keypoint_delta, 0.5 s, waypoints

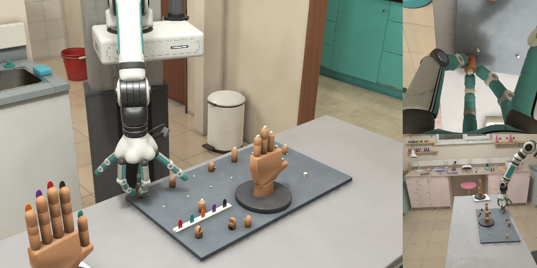R -154 638 1041, 0 100 0, -10 0 -99, 21, tips 0 -19 146, 113 -36 129, 10 14 146, -12 16 147, -112 -36 129. Base. Camera 685, 0 43 90, 100 -1 0

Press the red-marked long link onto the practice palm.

R500502501498501478502501520t500507498i500500500m496494498r507491498l500500500 B500500500
